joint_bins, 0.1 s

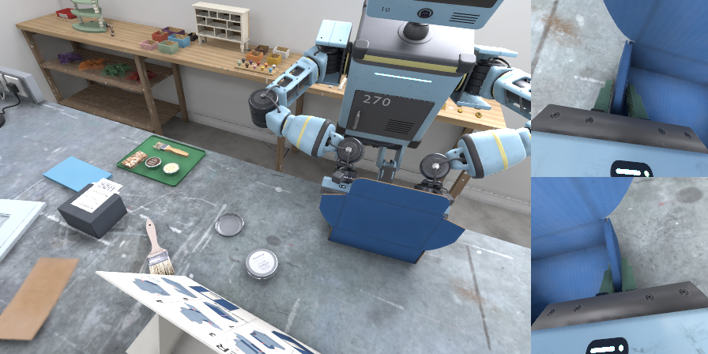R joints 95 31 -87 106 39 -80 79, 570 -111 21, 60 -1 -80, -1 -100 0, 9. L joints 124 24 -124 107 48 -61 103, 570 110 23, 63 1 -77, 1 -100 0, 26. Torso joints 449. Base. Camera 1145 -149 698, -70 -21 -69, -30 95 2

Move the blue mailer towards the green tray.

128 128 128 128 128 128 128 0 132 122 127 126 136 120 121 1 128 128 128 128
